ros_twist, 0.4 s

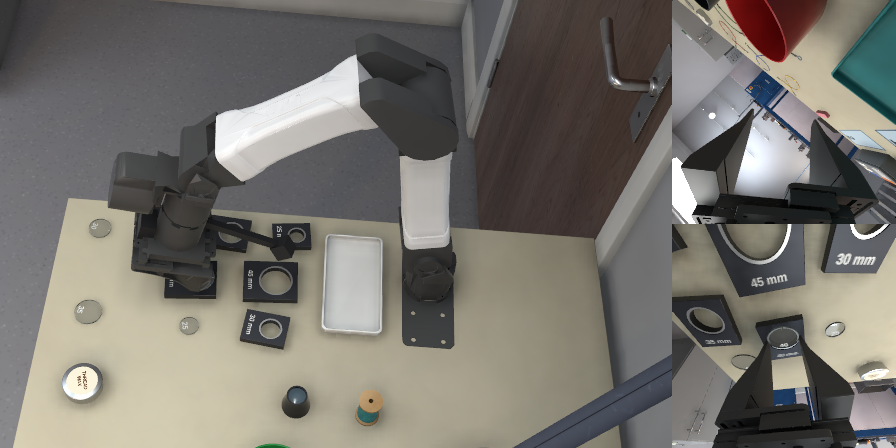R 372 -275 803, 24 3 -97, -8 100 1, 39. L 293 347 895, 76 -43 -49, 13 84 -52, 75. Camera 265 399 1951, -5 -56 -83, -100 -3 9

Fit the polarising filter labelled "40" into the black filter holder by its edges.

right_twist: {linear: {x: 0.015, y: 0.000, z: 0.000}, angular: {x: 0.01, y: -0.01, z: -0.01}}
right_gripper: {position: 0.035}
left_twist: {linear: {x: 0.000, y: 0.000, z: 0.000}, angular: {x: 0.00, y: 0.00, z: 0.00}}
left_gripper: {position: 0.075}
